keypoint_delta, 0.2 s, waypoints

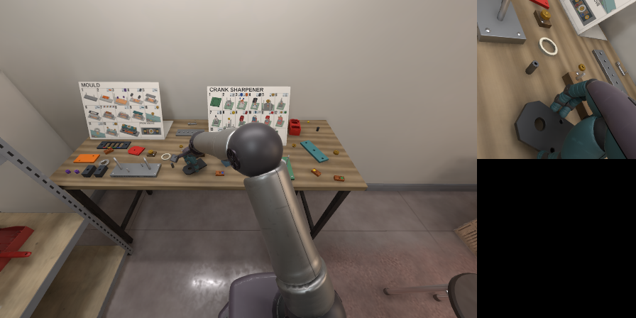R -212 610 569, 2 100 1, -65 1 76, 53, tips 15 12 124, 24 80 125, 7 81 125, -10 42 56, -22 42 51. Base. Head 0 45. Camera 1417, 0 71 71, 100 0 0

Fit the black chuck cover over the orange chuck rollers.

R500496500491501512510501489t501512499i499493500m500495499r500500501l500500500 B500500500
